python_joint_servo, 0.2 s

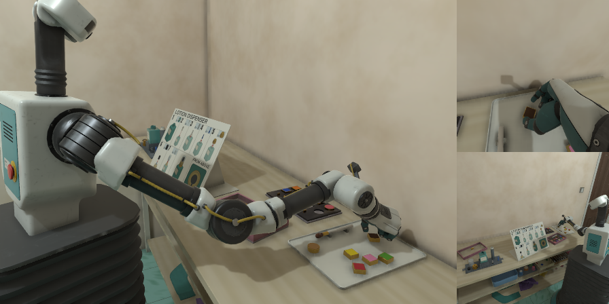R joints 49 34 56 28 -56 43, 668 -545 40, 41 34 -85, 63 -77 0, 22, tips 15 21 124, 15 73 125, 6 44 74, -10 40 66, -21 39 59. Torso joints 256. Base. Camera -221 -853 534, 67 68 -30, 72 -70 1
arm.servo_j([0.857, 0.596, 0.985, 0.484, -0.969, 0.743])
arm.gripper.move(0.022)
arm.move_thumb(0.015, 0.021, 0.124)
arm.move_index(0.015, 0.073, 0.125)
arm.move_middle(0.006, 0.044, 0.074)
arm.move_ring(-0.010, 0.040, 0.066)
arm.move_little(-0.021, 0.039, 0.059)
torso.move(0.256)
base.move(0.000, 0.000, 0.000)

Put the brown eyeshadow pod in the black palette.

arm.servo_j([0.838, 0.585, 0.972, 0.471, -0.930, 0.753])
arm.move_index(0.015, 0.072, 0.125)
arm.move_middle(0.006, 0.044, 0.073)
